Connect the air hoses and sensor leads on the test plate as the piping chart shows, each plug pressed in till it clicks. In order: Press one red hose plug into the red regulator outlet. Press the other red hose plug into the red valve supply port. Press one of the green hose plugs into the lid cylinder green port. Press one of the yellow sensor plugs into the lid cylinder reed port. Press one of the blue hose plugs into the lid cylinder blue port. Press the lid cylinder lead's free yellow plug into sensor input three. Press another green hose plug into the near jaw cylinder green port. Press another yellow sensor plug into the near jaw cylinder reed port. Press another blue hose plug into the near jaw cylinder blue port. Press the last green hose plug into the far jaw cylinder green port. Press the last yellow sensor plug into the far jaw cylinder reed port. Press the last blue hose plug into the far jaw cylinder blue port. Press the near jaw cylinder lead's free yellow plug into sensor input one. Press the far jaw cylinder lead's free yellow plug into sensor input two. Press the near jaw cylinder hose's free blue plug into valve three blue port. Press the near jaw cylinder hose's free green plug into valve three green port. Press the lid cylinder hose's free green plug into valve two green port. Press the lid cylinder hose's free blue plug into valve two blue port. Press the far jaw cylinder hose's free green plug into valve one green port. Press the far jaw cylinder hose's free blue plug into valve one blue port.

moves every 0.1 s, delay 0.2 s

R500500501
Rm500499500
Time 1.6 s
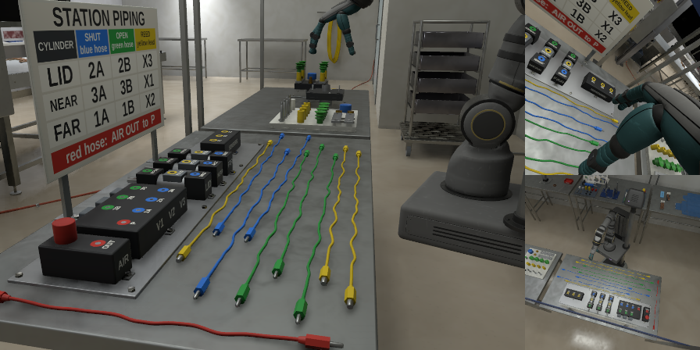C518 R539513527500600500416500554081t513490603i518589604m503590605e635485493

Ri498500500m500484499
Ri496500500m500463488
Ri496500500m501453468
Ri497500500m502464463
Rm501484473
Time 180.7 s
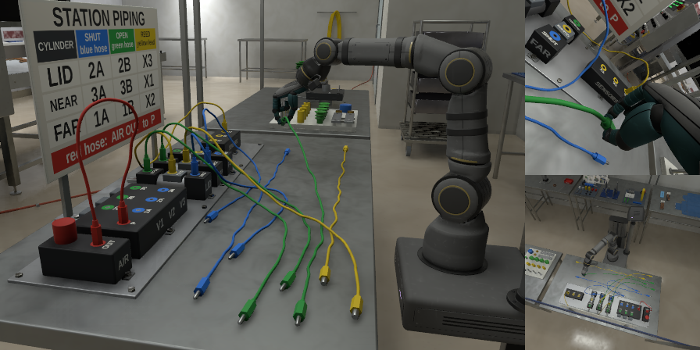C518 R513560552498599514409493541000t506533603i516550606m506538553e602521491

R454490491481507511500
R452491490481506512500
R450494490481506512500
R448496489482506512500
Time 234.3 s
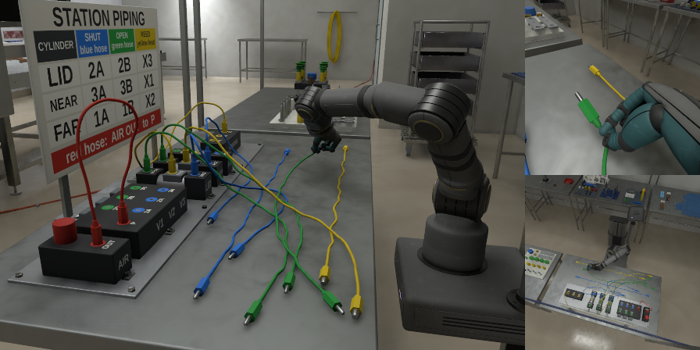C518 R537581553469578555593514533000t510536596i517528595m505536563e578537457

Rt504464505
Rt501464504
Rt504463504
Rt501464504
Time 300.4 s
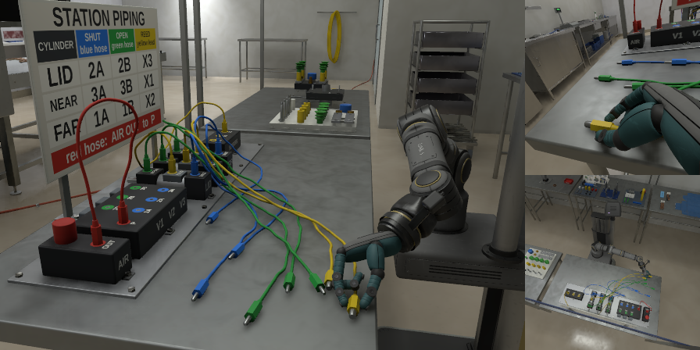C518 R531587386480557421404504527006t513527605i513553606m505537562e584552493

Rt502521491i503479490m500500497
Rt502522490i503477489
Rm500500497
R500499501t502521491
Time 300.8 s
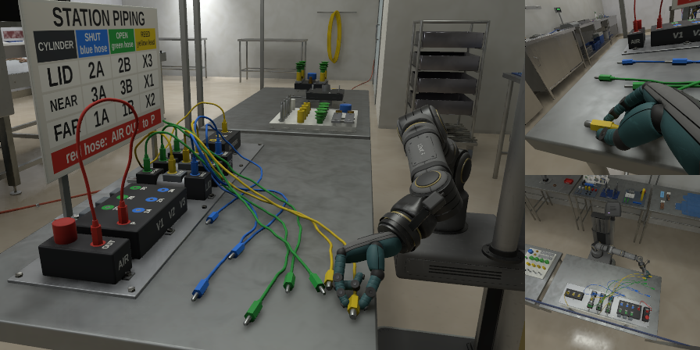C518 R531587385481557420404505527002t514529604i516551606m505537560e584552493

R501490503m500500497
R501478505501499500500
R500465511504496501500t503519493i500482492m500500497
R497460518509492503500t505512496i499489496
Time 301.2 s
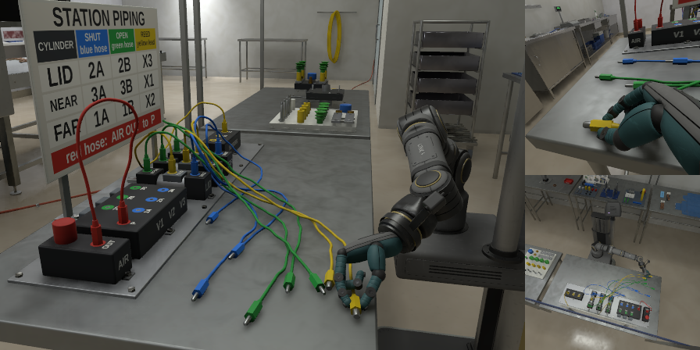C518 R531587385481558420404505527001t513530604i517550605m505537558e584552493

R496466524513489504500t506510497i499491497m500500498
R495474526515486505500m500501498
R495481527516485505500
R494483527517485505500
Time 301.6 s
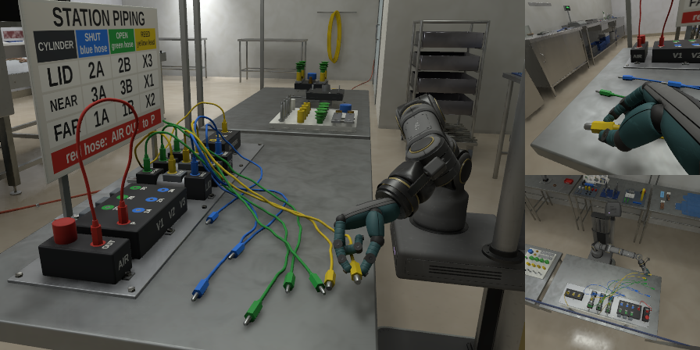C518 R531575390485564425402500520002t510529604i514550605m505537554e584546498

R495483527517485505500t502511497
R494483526517486505500
R494483526517485505500
R495484526517485505500
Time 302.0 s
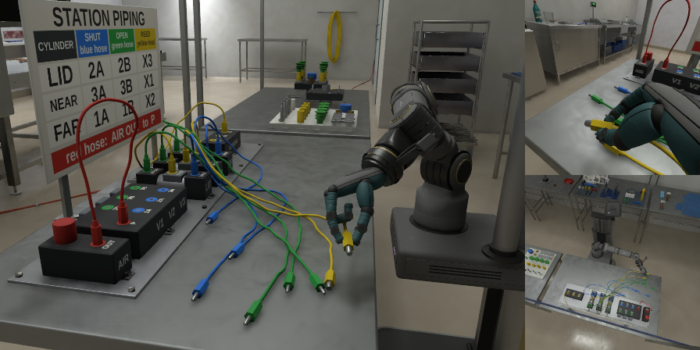C518 R529569400493577437400492501003t513528604i513550605m505538553e582541506

R495483527517485505500
R495483527517485505500
R495484526517485505500t500512496
R495485526517485505500
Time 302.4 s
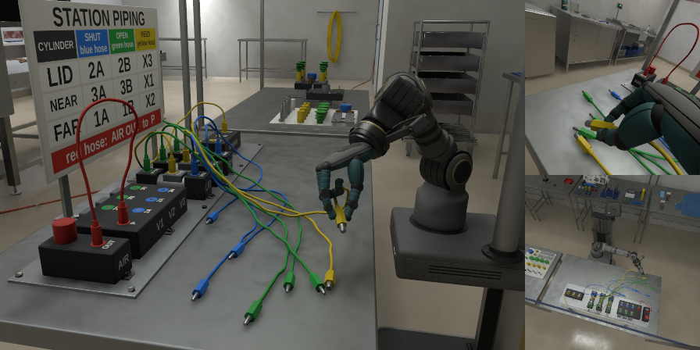C518 R528564409497588453403487481003t513528605i513550605m505538553e581539512

R496485526517486505500
R495484527518486505500
R496484528517486505500
R496485530517485505500
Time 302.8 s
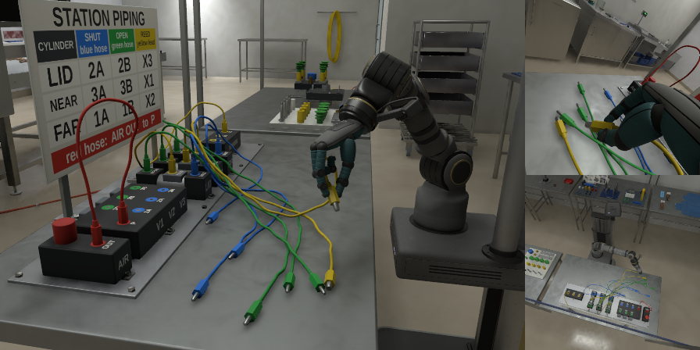C518 R526559417498595469408487464003t511529605i513550605m505538553e580538514

R497486536517485505500e498497512
R498487543517485505500
R500488553516486504500
R502490560515487504500t502513495i502488496
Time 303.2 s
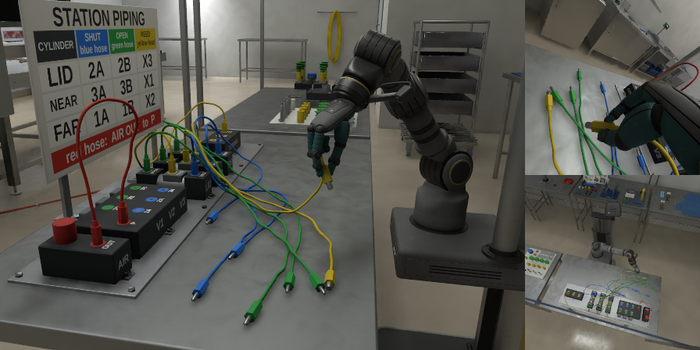C518 R524554429495600492418491443003t511529604i513550605m505538553e580537516

R503492564513489504500t502516494i502486495
R504495565512491503500t503518493i503484494e522481546
R504498566510493502500t503519492i503481492e527484545
R505500566509494501500t504521491i503480491e529487543
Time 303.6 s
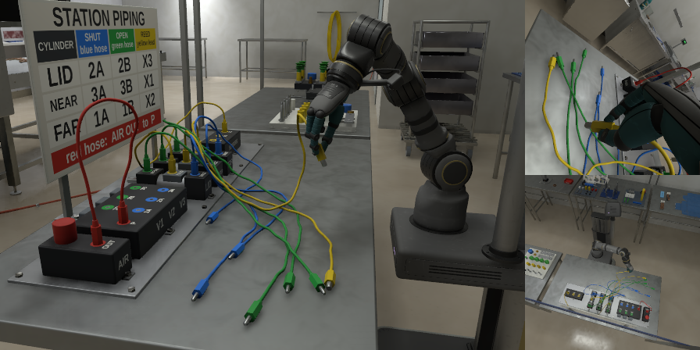C518 R524550449489599508429498430002t511529604i514550605m505538553e583531530

R505501566507494501500t505522491i501479491e529491543
R505500566507494501500e523498544
R502500567507494502500t507522491e516505546
R498499567507495503500e510510545
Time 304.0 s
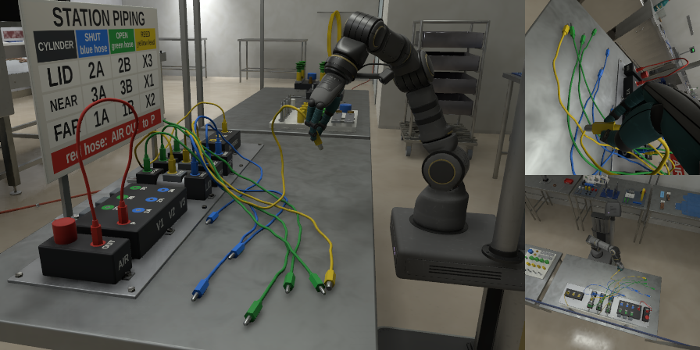C518 R525550470485597517434503425001t508530604i513549605m505538553e593526545

R492499566506496503500
R486499564506497504500t510522491i501481491
R479499562505497504500
R473499560505498505500
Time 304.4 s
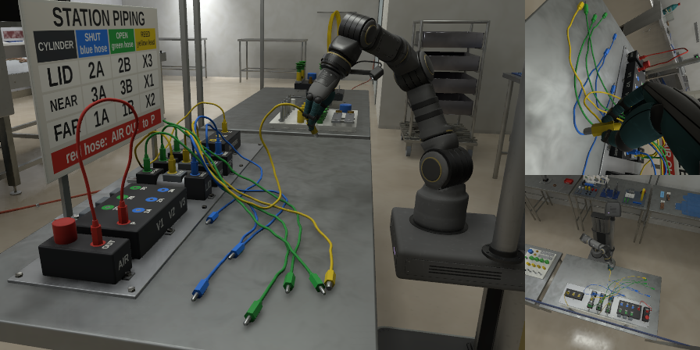C518 R525549496480595525440508420000t506530603i516548605m505538553e597529561

R466499557504498506500t511519492i503484493
R462499553503499507500t510513496i502491497
R458498550502500507500t509516494i500489495
R455498548502500507500t505517494i498484493
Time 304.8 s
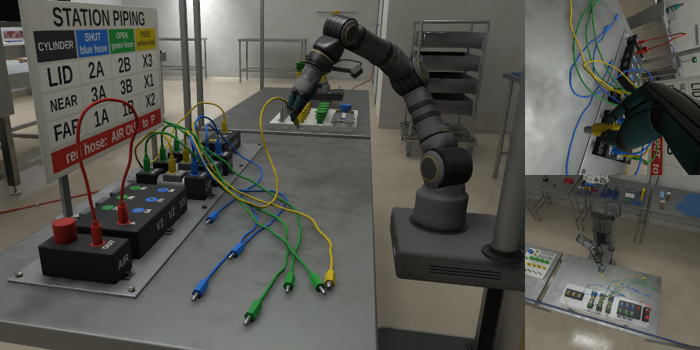C518 R516549517473592529442509419001t508530604i515548605m505538553e598534571

R454498547502500508500t505519493i501480491
R454499547502500508500t504521492i503477490
R454498546502501508500t506522491e477516503
R456498543502501508500
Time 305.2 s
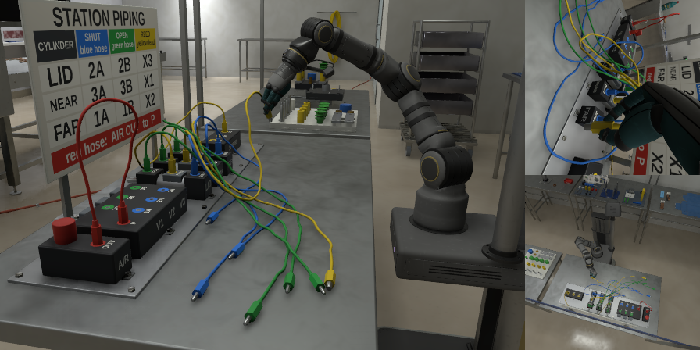C518 R500549534465589531442506418001t510530604i515550605m505538553e593538574

R469499530t508523490
R485500516
hold
Rt507520493i502481492
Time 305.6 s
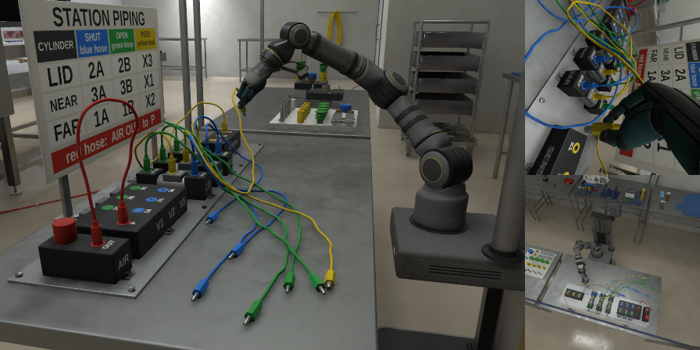C518 R485548549458585533442503419001t508530604i514549605m505538553e585543574

Rt506513496i501488495
Rt505510497i499489496
Rt505510497
R500499499
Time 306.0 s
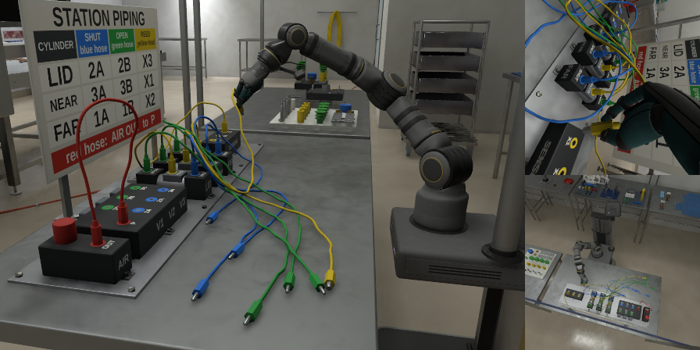C518 R484548550458584533441502419000t508531604i518548605m505538553e584543574

hold
hold
R500500500
hold
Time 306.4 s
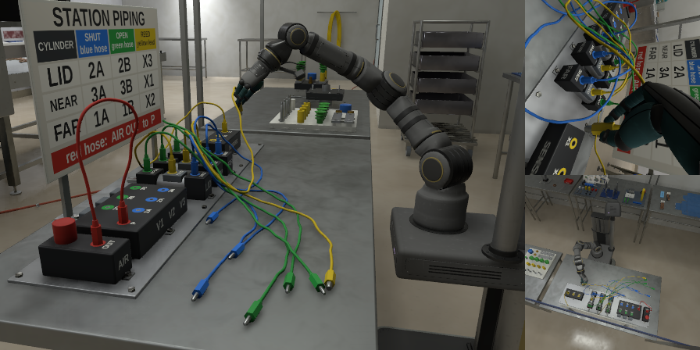C518 R484548550457584533441502419002t508529604i513550605m505538553e584543574

hold
R485502514500500502500
R470505526501500504500
R459512531501500505500
R460519525t505514495i502486495
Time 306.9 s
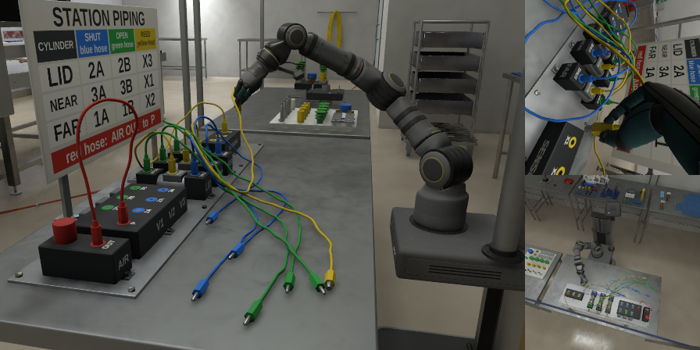C518 R482548552457584533441502419002t508529604i513550605m505538553e584543574

R466526516t506517494i503484494
R473530509t506519493i503482493
R484530504500500501500t506521492i503480491
R492526502t506519493i503482492
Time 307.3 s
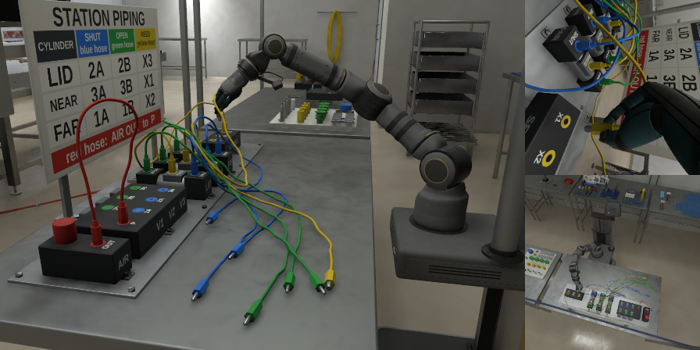C518 R470554559454582533442500419002t508529604i514549605m505538553e574549570

R498517501t505512497i501489496
Ri501490496
hold
hold
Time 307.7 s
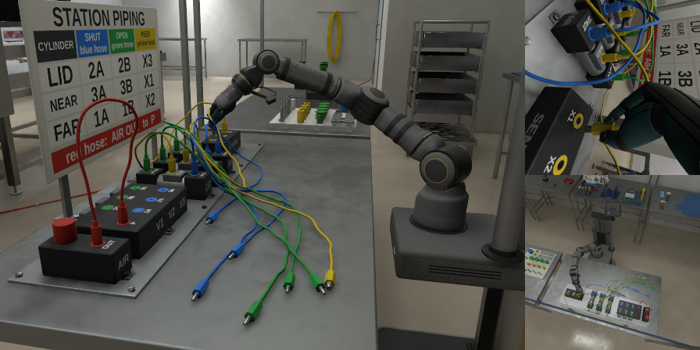C518 R465564560453582534442500419002t508529604i513549605m505538553e573553572

hold
R501500500497500501500e502505506
R501500500494500503500
R501501500491500504500
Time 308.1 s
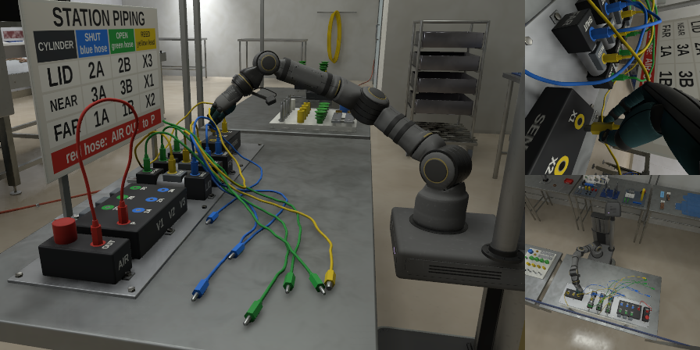C518 R465564560453582533442500419002t509529605i514549605m505538553e573553573

R501500500491500504500
R502501500491500504500
R502501501492500503500
R501500500494500502500
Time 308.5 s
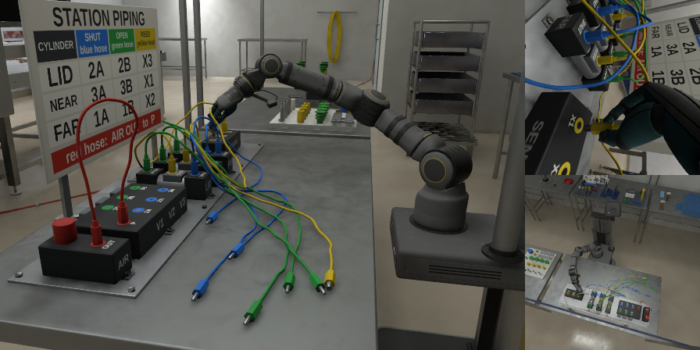C518 R466564560450583526442489419002t509529605i514549605m505538553e575555577

R500500500
hold
hold
hold
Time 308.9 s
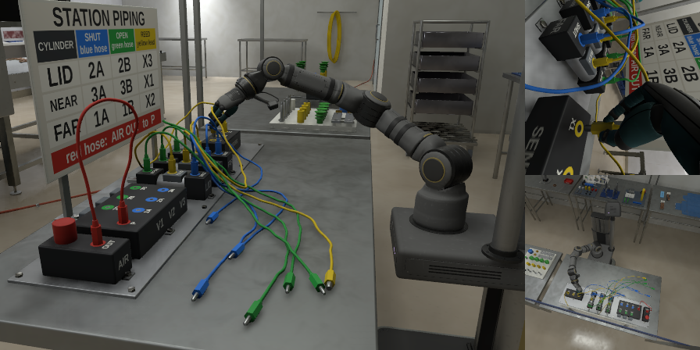C518 R466565560448583520442483420002t509529605i514549605m505538553e576557579

R500503501
R500507501
R500509501
R500509501
hold
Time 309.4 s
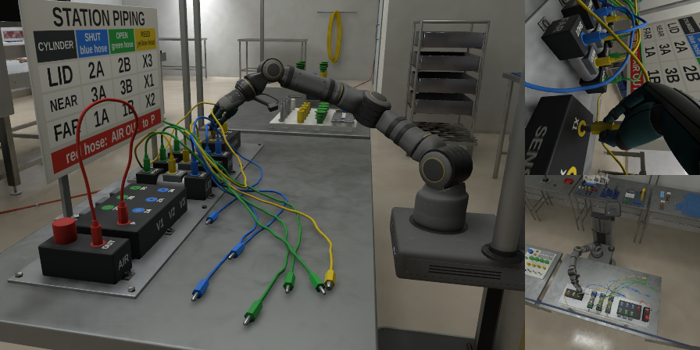C518 R466566560448583520442483420002t509529605i514549605m505538553e577557580

Rt505513496i501488496
Rt505516495i501486495
Rt505518494i502483494
Rt506520492i503481492
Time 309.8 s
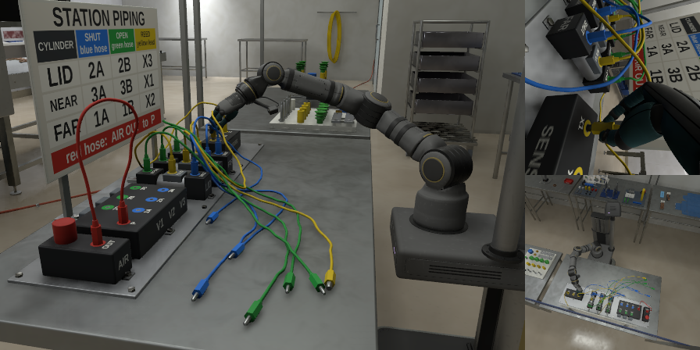C518 R466568560448583520442483420002t509529605i514549605m505538553e577558581

Rt506522491i504479491
Rt507527487i504474486
R500502502t508530485i504470483
R500503502501500499500t508531484i505469482
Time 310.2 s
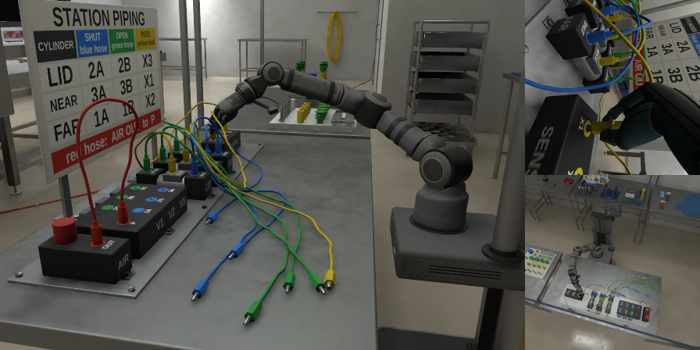C518 R466568560448583520442483420000t508531604i515549606m505538553e577558581

R501506503t509531484
R501510504
R501513506
R500514507
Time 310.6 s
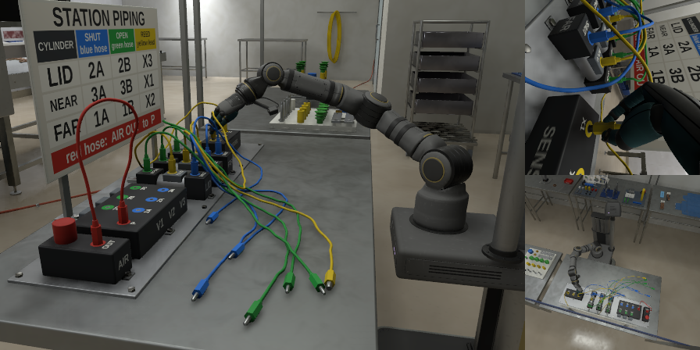C518 R466568560448583520442483420000t506531604i514549605m505538553e577558581

R499513507
R498512507
hold
R500508507
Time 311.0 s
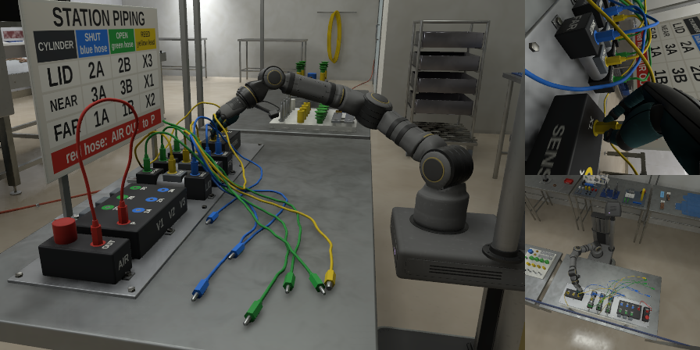C518 R466571560447583520442483420000t504533603i514550606m505538553e578559582

hold
hold
hold
R499503503
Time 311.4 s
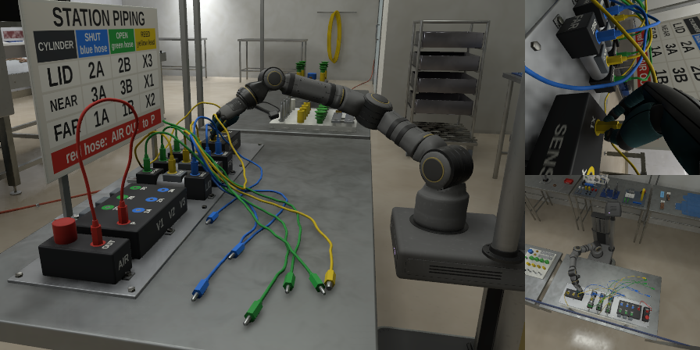C518 R466571560447583520443483420000t504534602i514551606m505538553e578559583

R500499501
R500497500
R500496501
hold
hold
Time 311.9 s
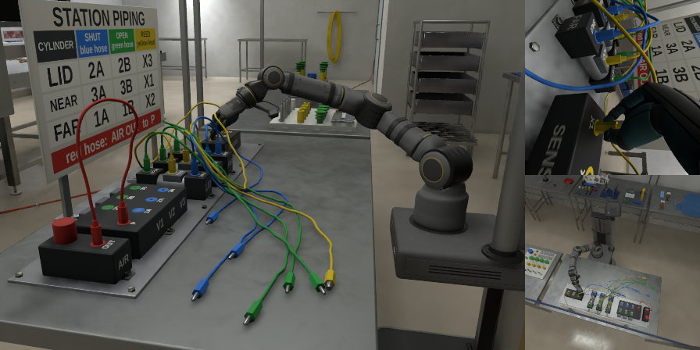C518 R466571560448583520442483420000t505533603i514550606m505538553e578558582

hold
R501498501t510526487i504471484m500500501
R501499500t509513495i502484493m500499504
R502497499t507496501i499500499m500500506
R503493498t507490501i498506500m500499508
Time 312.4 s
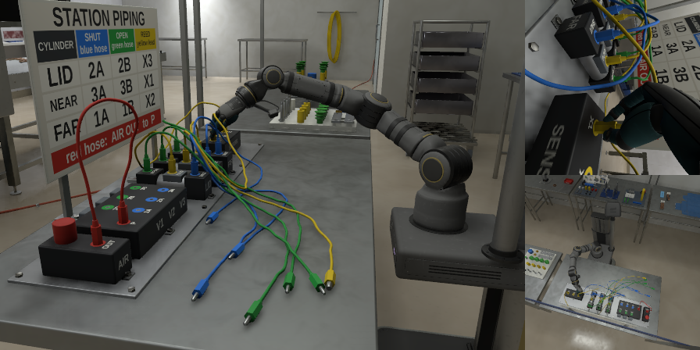C518 R466571560449583520442484420000t505533603i514550606m505538553e578558582

R508482496t508490501i498507500
R513469494t505492501i498506500m500500502
R518456493t501497500i499502500m500500502e506484494
R523449492t499500500
